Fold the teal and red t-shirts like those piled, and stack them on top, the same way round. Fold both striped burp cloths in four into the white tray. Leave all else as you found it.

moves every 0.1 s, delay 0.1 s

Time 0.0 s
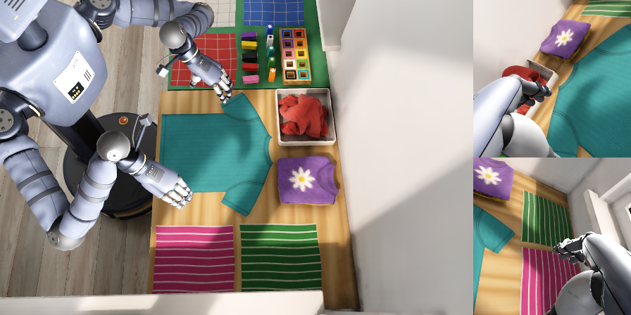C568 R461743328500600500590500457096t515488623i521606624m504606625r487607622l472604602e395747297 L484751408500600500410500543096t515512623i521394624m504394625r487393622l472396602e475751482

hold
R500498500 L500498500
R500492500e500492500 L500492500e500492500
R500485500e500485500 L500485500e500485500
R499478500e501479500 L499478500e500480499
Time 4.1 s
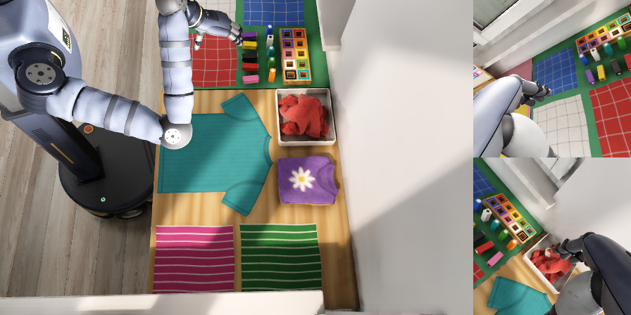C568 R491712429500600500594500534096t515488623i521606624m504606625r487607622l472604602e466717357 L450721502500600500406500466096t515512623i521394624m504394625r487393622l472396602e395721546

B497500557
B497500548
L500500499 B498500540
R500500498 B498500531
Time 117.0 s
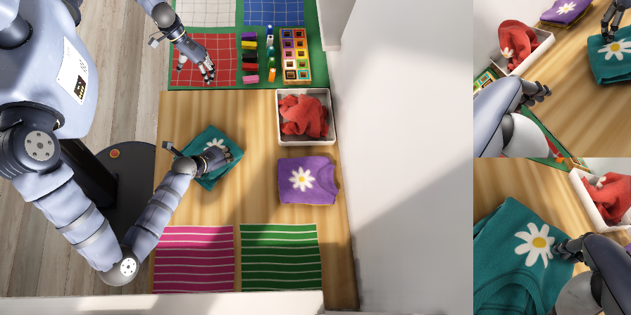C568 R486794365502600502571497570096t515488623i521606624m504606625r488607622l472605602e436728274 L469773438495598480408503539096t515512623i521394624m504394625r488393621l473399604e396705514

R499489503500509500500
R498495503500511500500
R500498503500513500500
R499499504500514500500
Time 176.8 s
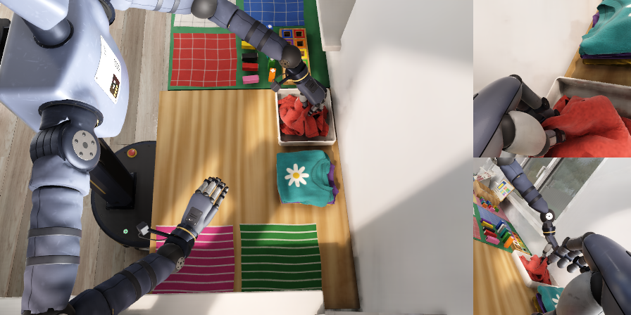C568 R487753326531577557536436568070t515504624i521590625m504590626r487590621l473591608e424678243 L569784410509599494422511561000t515464626i522448626m503450626r488453621l473451609e481717466

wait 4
L500501500
hold
L501501500
hold
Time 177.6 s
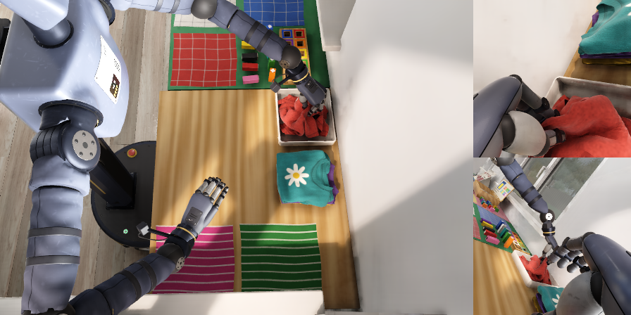C568 R487753326531577557536436568070t515504624i521590625m504590626r487590621l473591608e424678243 L569784410509599494422511561000t515464626i522448626m503450626r488453621l473451609e481718466

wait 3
L500500500
L499499500
hold
hold
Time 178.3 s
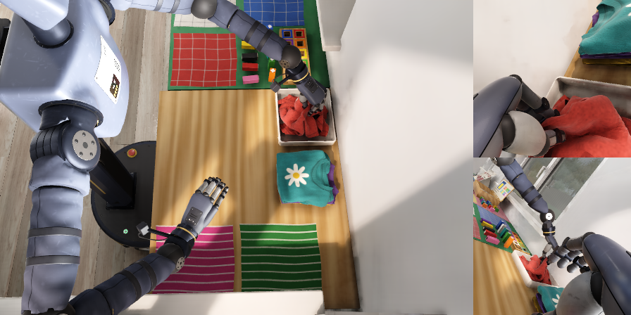C568 R487753326531577557536436568070t515504624i521590625m504590626r487590621l473591608e424678243 L569784410509599494422511561000t515464626i522448626m503450626r488453621l473451609e480717466

L500487500499500499500
L499473500497500497500
L499465501496500496500
L498465501496500496500
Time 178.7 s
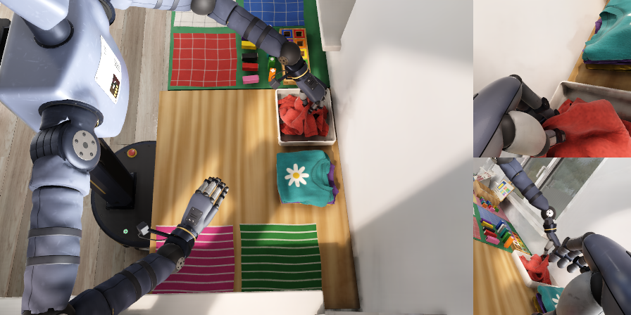C568 R487753326531577557536436568070t515504624i521590625m504590626r487590621l473591608e424678243 L569778410511599492422514561000t515464625i522448626m503450626r488453621l473451609e480716470

L497463501496500495500
L496461501496500494500e495488521
L496458501495501493500
L495456501494501493500
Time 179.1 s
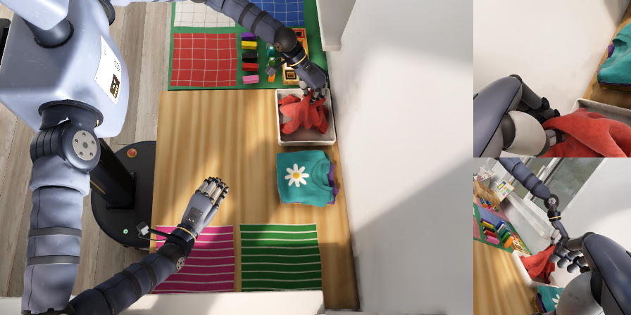C568 R487753326531577557536436568070t515504624i521590625m504590626r487590621l473591608e424678243 L568762410519597486423524560000t515464625i522448626m503450626r488453621l473451609e477712479

L494453500493501492500
L493450500492501491500
L492450501491501491500t504463482
L491450501492502491500
